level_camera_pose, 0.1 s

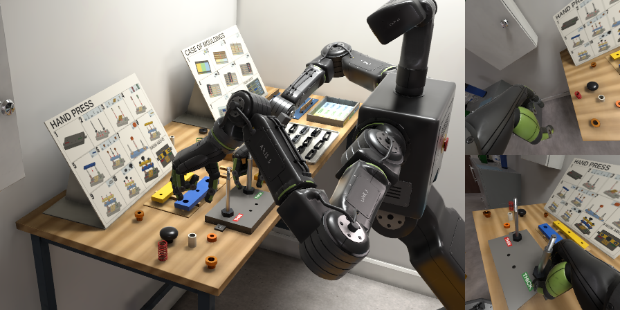R 63 781 1448, 8 91 -40, -98 1 -18, 23, tips 15 21 124, 16 74 126, 6 43 68, -10 42 59, -22 40 54. L -64 598 1054, 0 100 1, 99 0 -10, 26, tips 15 -18 124, 15 -75 125, 6 -43 74, -10 -40 66, -22 -39 60. Base. Camera 828, 1 43 90, 100 -2 0
R516695612508591460402501482023t500500500i500500500m500500500r500500500l500500500 L484649514500600501599500490026t500500500i500500500m500500500r500500500l500500500 B500500500

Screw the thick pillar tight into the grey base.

R515695612517591462407501462023i499499500m500500504r500498506l501499505 Lt500501500
